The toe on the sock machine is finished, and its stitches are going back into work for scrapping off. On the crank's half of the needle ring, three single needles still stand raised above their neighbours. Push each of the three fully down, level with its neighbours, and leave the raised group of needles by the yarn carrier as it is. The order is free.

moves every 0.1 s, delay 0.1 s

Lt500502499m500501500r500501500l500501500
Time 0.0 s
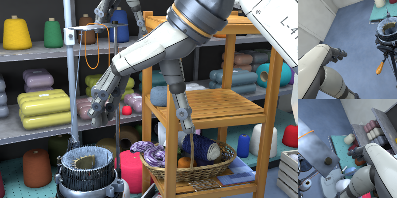C518 R483522458500600500405500532096t515488623i521606624m504606625r487607622l472604602e547499500 L499542358500600500595500468096t515512623i521394624m504394625r487393622l472396602e563537320

Lt499511495m500514501r500509502l500509505
Lt498517492m500515501r499515503l497513506
Lt498515492m499512502r496515502l496513506
Lm499515499r496515501l497513505
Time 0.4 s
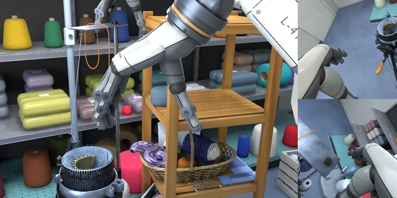C518 R483522458500600500405500532096t515488623i521606624m504606625r487607622l472604602e547499500 L499542358500600500595500468096t514525617i521394624m504407626r487404624l470407608e563537320

Lm500515499r498515500l498514503
Lm501515498r501515499l499514503
Lm501514497r502514498l501514502
Lm501514496r502514497l503513500
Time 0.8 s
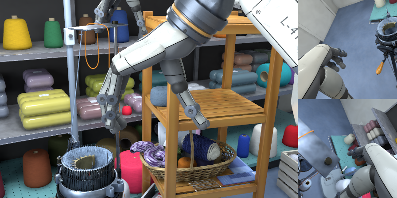C518 R483522458500600500405500532096t515488623i521606624m504606625r487607622l472604602e547499500 L499542358500600500595500468096t513531614i521394624m504424625r484423624l467424612e563537320

Lm501513495r502514497l504512500
Lm500513494r502513496l505512499
Lm500512494r502513495l505512498
Lm500512493r502513494l505512497
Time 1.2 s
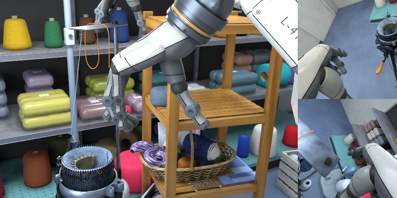C518 R483522458500600500405500532096t515488623i521606624m504606625r487607622l472604602e547499500 L499542358500600500595500468096t513530614i521394624m505442618r487441619l473440612e563537320

Lm500511492r501512493l505512496
L499504507m500511492r501512493l504511496
L496509517500499500500m501510491r501511492l504511495
L493515528500498500500m501509491r502510492l504508496
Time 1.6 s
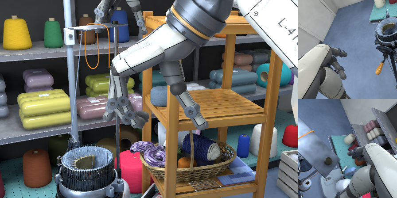C518 R483522458500600500405500532096t515488623i521606624m504606625r487607622l472604602e547499500 L499543361500600500595500468090t513530614i521394624m505456609r488457611l478456608e563537320

L491521538500498500500m500508490r502510491l503505497
L490525542500497501500m500508490r501509491l502503497
L490528544500497501500m500507490r501508490
L490529543501497501500m500506489r501508490l502501498
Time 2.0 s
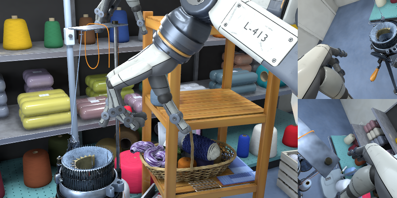C518 R483522458500600500405500532096t515488623i521606624m504606625r487607622l472604602e547499499 L495553377500600499596500472085t513531614i521394624m505467596r491469600l480463603e559529318

L491529540501497501500m500505490r501507489l503502497e465435512
L492527536m500503492r501505490l503502497e461439524
L493525534501499500500m500501494r501503492l503502497
L494520526m500499495r500501494l503502497
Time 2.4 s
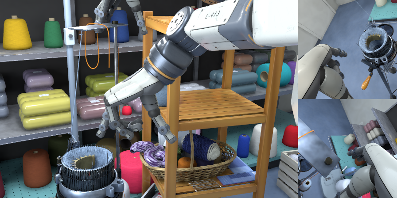C518 R483522458500600500405500532096t515488623i521606624m504606625r487607622l472604602e547499499 L492565393500600499597500475082t513531614i521394624m505473584r492477587l481465600e544503324

L496515520501499500500m500499496r500500495l502502497
L498508511m500498496r500499496l502502497
L499503505m500498496r500499496l502502497
Lm500498496r500499496l503502496
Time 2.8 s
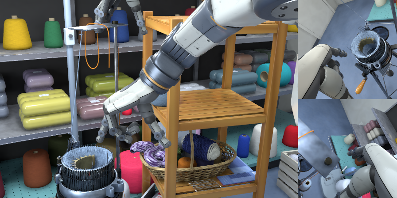C518 R483522458500600500405500532096t515488623i521606624m504606625r487607622l472604602e547499499 L490571400501600499597499477083t513531614i521394624m505471578r492477580l481468597e533495334

Lm500498496r500499496
Lm500498496r499498496l503501496
Lm500498496r499498497l503501496
L500500500m500498497r499498497l502501496
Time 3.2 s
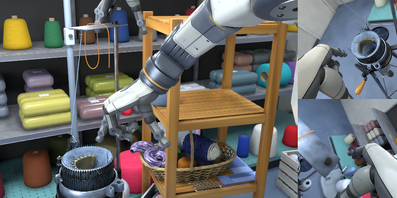C518 R483522458500600500405500532096t515488623i521606624m504606625r487607622l472604602e547499499 L490571400500600500597500477084t513531614i521394624m505468573r492475574l482470593e533495334

L502502505m500497497r500498497l502502496
L503505510m500497497r500498497l502502496
L504508515m500497497r500498497l503502495
L505511517m500497497r499498497e483496520
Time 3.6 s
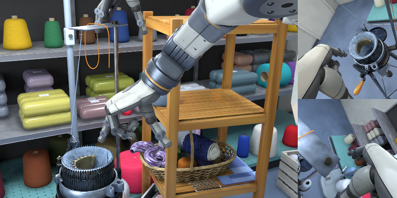C518 R483522458500600500405500532096t515488623i521606624m504606625r487607622l472604602e547499499 L491572403500600500597500477086t513531614i521394624m505465569r492473569l482471589e531494336

L505513515m500497497r499497497l503501496e484494522
L504513512501500500500m500497497r499497497l502500496e487494520
L502513507r500497498l502500496e491497515
L501512502r500497498l502500496e494500509
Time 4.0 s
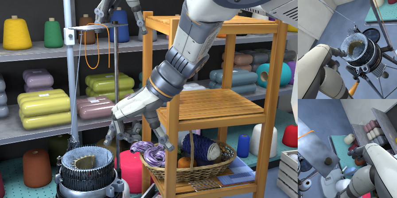C518 R483522458500600500405500532096t515488623i521606624m504606625r487607622l472604602e547499500 L493578409500600500597500477088t513531614i521394624m505461565r491469564l483472585e524492345

L500512500r500497498l502501496
L500512500r499497498l502501495
L500513500r499497498
L500512500r499497498l502500496
